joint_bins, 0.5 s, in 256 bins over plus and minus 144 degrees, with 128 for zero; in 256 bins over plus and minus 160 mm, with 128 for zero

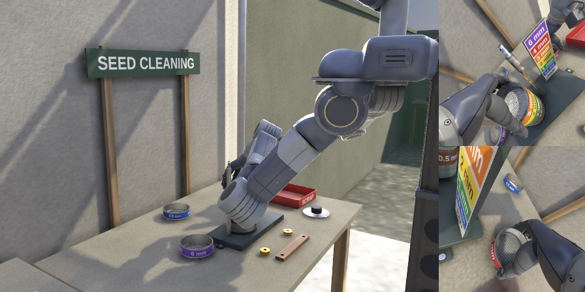R joints 53 62 -101 64 89 -36 -35, 572 -251 23, 1 -2 -100, 77 64 0, 96, tips 15 -10 123, 22 107 124, 4 102 126, -13 98 122, -28 99 105. L joints 19 43 -76 104 15 -87 51, 450 -19 155, 0 0 -100, -96 27 0, 96, tips 15 15 122, 22 -107 124, 4 -107 125, -13 -107 121, -27 -99 105. Torso joints 610. Base. Camera -150 999 561, 55 -81 -21, -83 -56 0

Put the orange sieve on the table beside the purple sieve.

128 129 128 129 128 127 129 255 128 114 123 128 139 122 128 138 124 128 140 125 128 137 122 128 128 128 128 128 128 128 242 128 126 129 128 128 128 128 130 128 128 132 128 128 130 129 128 128 128 128
